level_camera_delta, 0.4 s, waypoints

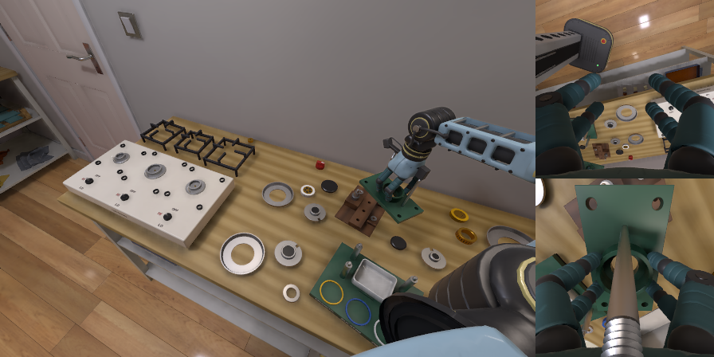R 363 512 451, 0 100 1, 92 -1 40, 45, tips 19 -31 130, 19 31 131, -19 31 131, -19 -31 131. L -331 241 24, 0 100 0, -74 0 67, 49, tips 19 33 131, 19 -33 131, -19 -33 131, -19 33 131. Base. Head -29 46. Camera 668, 0 72 69, 100 0 0

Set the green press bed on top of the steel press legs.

R482488463499490501485t499514497i500475493m500475493r500525493 L500500500500500500501t500500500i500500500m500500500r500500500 B500500500 E501500
